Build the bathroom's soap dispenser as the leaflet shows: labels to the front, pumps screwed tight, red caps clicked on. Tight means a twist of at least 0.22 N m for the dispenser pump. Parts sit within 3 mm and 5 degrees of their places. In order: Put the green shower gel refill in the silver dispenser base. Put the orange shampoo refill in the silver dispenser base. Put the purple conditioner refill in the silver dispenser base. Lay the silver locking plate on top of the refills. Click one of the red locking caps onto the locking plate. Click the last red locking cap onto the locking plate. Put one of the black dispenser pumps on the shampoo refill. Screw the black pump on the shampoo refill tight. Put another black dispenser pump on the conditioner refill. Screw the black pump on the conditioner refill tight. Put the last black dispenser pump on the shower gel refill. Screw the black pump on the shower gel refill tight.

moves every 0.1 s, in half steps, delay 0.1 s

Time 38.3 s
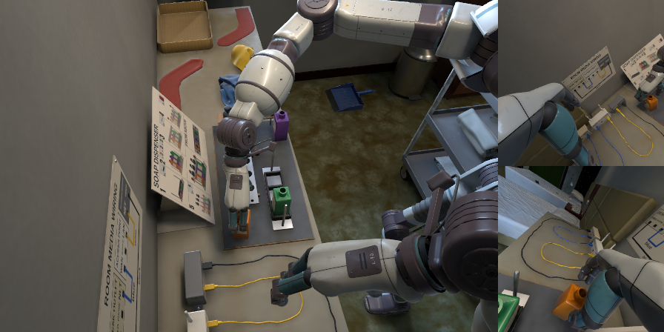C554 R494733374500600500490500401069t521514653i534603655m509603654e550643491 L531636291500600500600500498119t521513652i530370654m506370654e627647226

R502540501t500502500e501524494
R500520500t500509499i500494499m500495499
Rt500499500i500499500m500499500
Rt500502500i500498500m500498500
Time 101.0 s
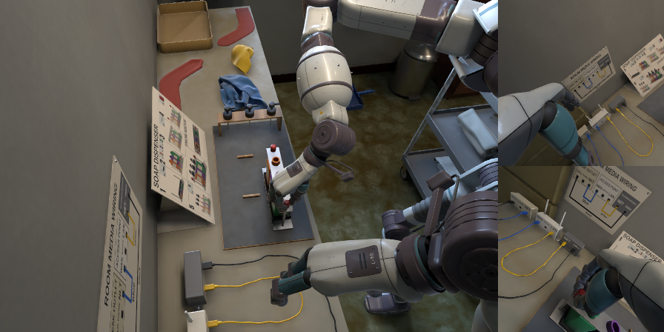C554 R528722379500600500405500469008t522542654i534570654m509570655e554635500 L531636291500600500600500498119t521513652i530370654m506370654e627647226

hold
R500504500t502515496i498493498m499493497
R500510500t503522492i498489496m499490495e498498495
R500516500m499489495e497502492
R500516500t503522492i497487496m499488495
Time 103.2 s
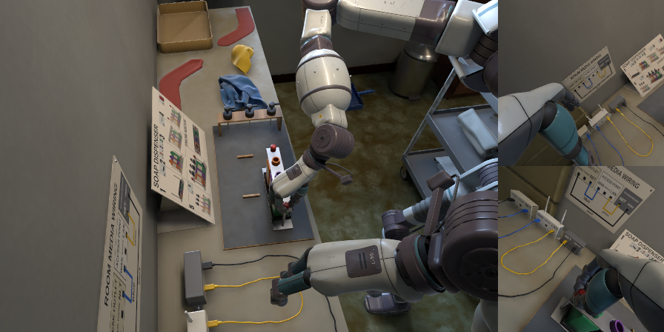C554 R528725379500600500405500469005t522543653i534569654m509569655e553636499 L531636291500600500600500498119t521513652i530370654m506370654e627647226

hold
R500496500m500486493
hold
hold
Rt501516495i498492497m499493497
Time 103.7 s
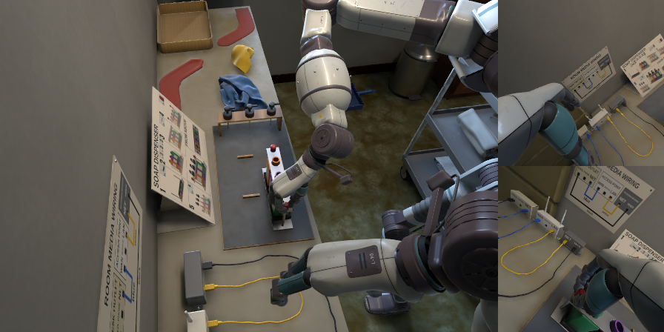C554 R528725379500600500405500469005t523543653i534570654m510569655e553636499 L531636291500600500600500498119t521513652i530370654m506370654e627647226

Rt499500500i500499500m499500500
Rt499500500i499500500
Rt500500499i500501500m499501500
Rt500501499
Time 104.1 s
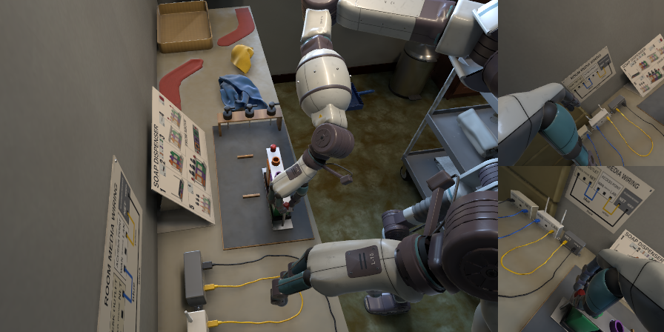C554 R528725379500600500405500469009t522540654i534571655m509570655e553636499 L531636291500600500600500498119t521513652i530370654m506370654e627647226

Rt500500499i500501499m500501499
Rt500497499i500505499m500505499
Rt500493500i500510500m500512499
Rt500492500i499510500m500514499
Rt500496500i499506500m501507500
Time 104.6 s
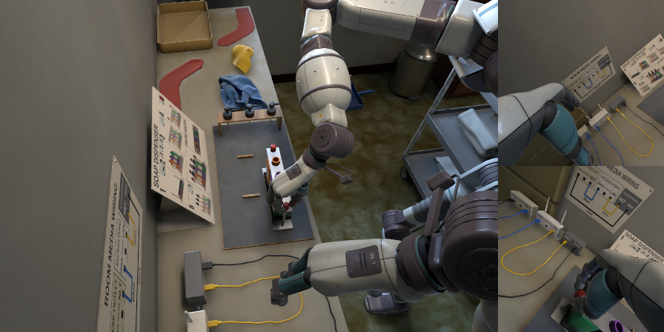C554 R528725379500600500405500469021t522536653i534578654m508578654e553636499 L531636291500600500600500498119t521513652i530370654m506370654e627647226

Rt499500500
Rt500502500
Rm500499500
Rm500499500
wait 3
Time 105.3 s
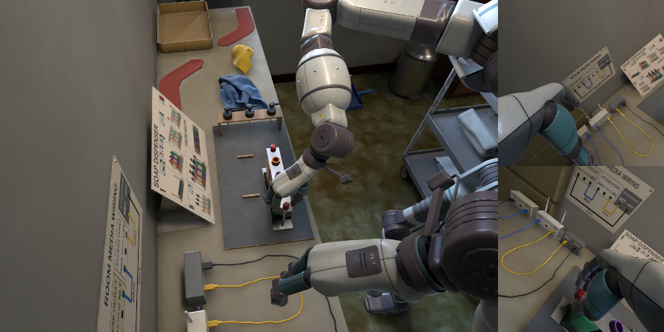C554 R528725379500600500405500469026t521535653i533582654m509581654e553636499 L531636291500600500600500498119t521513652i530370654m506370654e627647226

R501498498
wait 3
Rt500501500m500499500
Rt500504500i500497500m500495500
hold
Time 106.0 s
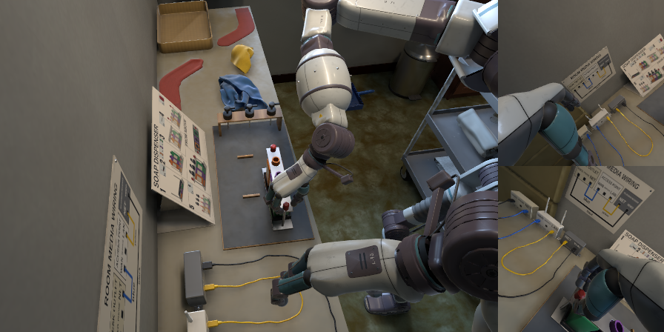C554 R528724379500600500405500469024t522536653i533581654m509580654e553636499 L531636291500600500600500498119t521513652i530370654m506370654e627647226

Rt500504500m500495500
Rt500504500i500497500m500495500
Rm500495500
Rt500504500i500497500m500495500
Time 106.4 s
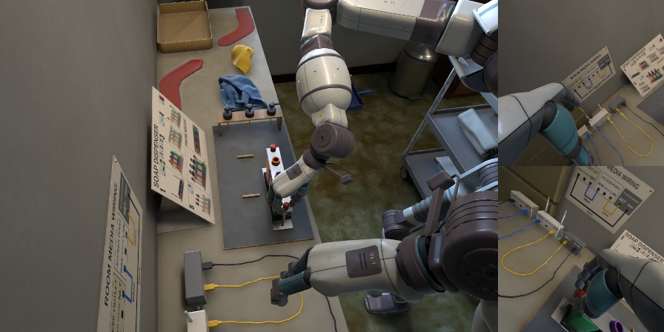C554 R528724379500600500405500469016t522540653i533578654m509574654e553636499 L531636291500600500600500498119t521513652i530370654m506370654e627647226

Rt500499500i500497501m499500500
Ri500497501m500501500
Ri500496501
Ri500494500
